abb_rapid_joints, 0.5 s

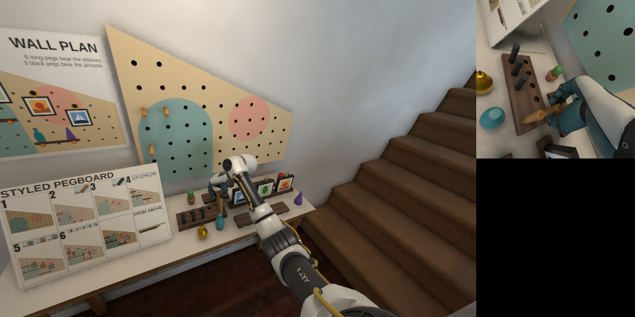R joints 42 31 78 48 -84 -33, 601 -396 86, 0 0 -100, 87 49 0, 19, tips 15 29 124, 24 63 125, 6 63 125, -10 40 66, -21 39 59. Torso joints 249. Base. Head -40 26. Camera 124 -63 647, 63 -57 -52, -64 -77 8
MoveAbsJ [42.4,30.9,77.7,48.5,-83.9,-33.0], vmax, fine, tool0;
g_MoveTo 18.8;
Set_thumb [14.8,29.4,124.1];
Set_index [23.7,63.0,125.3];
Set_middle [6.2,63.3,125.3];
Set_ring [-9.8,40.4,66.3];
Set_little [-20.9,39.5,59.3];
Set_torso [248.5];
Set_base [0.0,0.0,0.0];
Set_head [-39.8,26.2];

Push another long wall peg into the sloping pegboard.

g_MoveTo 5.5;
Set_thumb [14.9,34.9,124.1];
Set_index [23.8,56.9,125.4];
Set_middle [6.2,56.0,125.4];
Set_little [-20.6,39.5,59.5];
Set_base [0.0,-0.1,0.0];
